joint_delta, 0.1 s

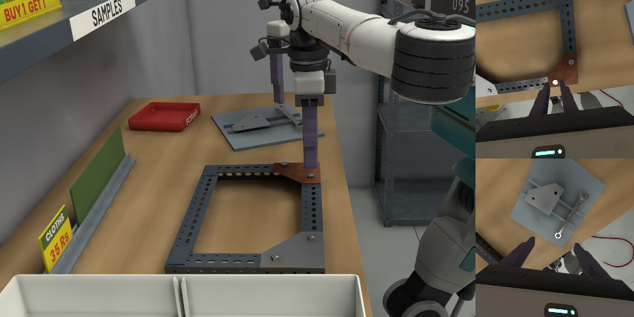R joints 113 73 -103 127 -79 94 116, 347 -304 109, 0 0 -100, -89 -46 0, 102. L joints 92 11 -86 95 -88 94 -114, 411 -11 78, 0 0 -100, -30 -95 0, 26. Torso joints 331. Base. Camera 677 832 478, -14 -90 -41, -98 19 -7

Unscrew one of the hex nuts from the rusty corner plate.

R500500500499500500500500 L491499492499491491500500
